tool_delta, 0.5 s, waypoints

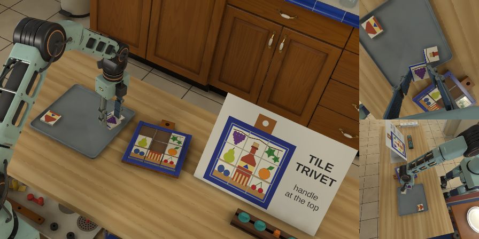R -73 1148 1153, 0 100 0, 66 0 75, 51. Base. Camera 1223, 10 70 71, 99 -14 0

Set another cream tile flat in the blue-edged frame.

R432563500500500589495 B500500500
